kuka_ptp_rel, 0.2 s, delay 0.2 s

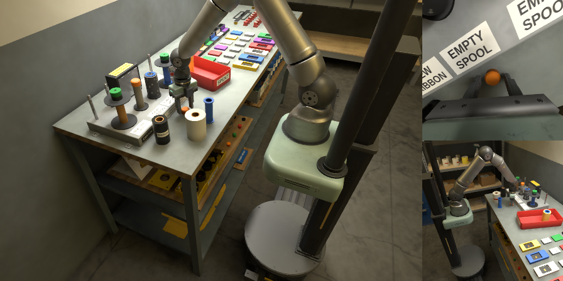R joints 12 36 16 109 -15 37 38, 532 5 884, 0 0 -100, -42 -91 0, 52. Torso joints 536. Base. Camera 21 812 1546, 32 -67 -67, -91 -42 -1

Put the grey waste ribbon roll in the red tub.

PTP_REL {A1 1.44, A2 -2.81, A3 2.13, A4 -3.99, A5 1.22, A6 6.89, A7 -1.12}
GRIP(67.1)
